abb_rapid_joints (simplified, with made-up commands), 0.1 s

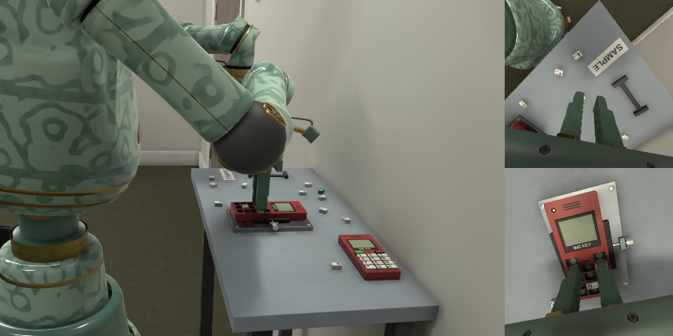R joints 52 10 -77 96 87 -119 118, 369 10 822, 0 0 -100, 1 -100 0, 21. L joints 44 52 -58 126 99 -118 -132, 352 224 882, 0 -1 -100, 82 57 -1, 15. Torso joints 349. Base. Camera 160 -924 1196, 19 93 -31, 98 -18 6
T_ROB_R: MoveAbsJ [52.4,9.9,-77.0,95.6,87.5,-119.1,117.8], v10, fine, tool0;
T_ROB_R: g_MoveTo 20.6;
T_ROB_L: MoveAbsJ [43.9,52.1,-58.1,126.1,98.8,-118.3,-131.8], v10, fine, tool0;
T_ROB_L: g_MoveTo 15.0;
Set_torso [349.2];
Set_base [0.0,0.0,0.0];

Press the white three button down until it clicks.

T_ROB_R: MoveAbsJ [51.3,10.0,-77.0,94.6,85.6,-117.6,116.2], v50, fine, tool0;
T_ROB_R: g_MoveTo 20.0;
T_ROB_L: MoveAbsJ [44.1,52.0,-58.1,126.0,99.0,-118.4,-131.9], v20, fine, tool0;
Set_torso [348.2];
